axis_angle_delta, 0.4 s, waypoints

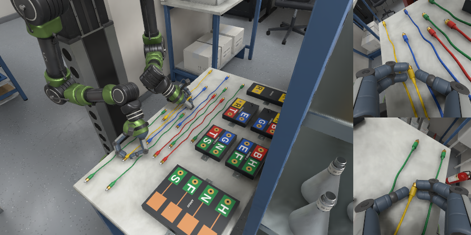R 379 -291 6, 8 -68 -73, -84 -44 32, 12, tips 0 -14 128, 12 15 130, -12 15 130. L 376 115 9, 8 76 -64, 85 -39 -36, 12, tips 0 14 127, 12 -15 130, -12 -15 130. Base. Camera 878 -567 689, -48 55 -69, 79 61 -7

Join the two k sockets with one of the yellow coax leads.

right position: -0.2 -0.1 -0.8; rotation: 0.73 0.69 0.01 0.2; gripper: 1.9; thumb: 0.0 -0.6 0.3; index: 0.0 0.0 0.0; middle: 0.0 0.0 0.0
left position: 0.0 0.0 -0.8; rotation: 0.50 -0.34 0.80 0.6; gripper: 1.9; thumb: 0.0 0.7 0.4; index: 0.0 -0.1 0.0; middle: 0.0 -0.1 0.0
base: -0.1 -0.1 0.0
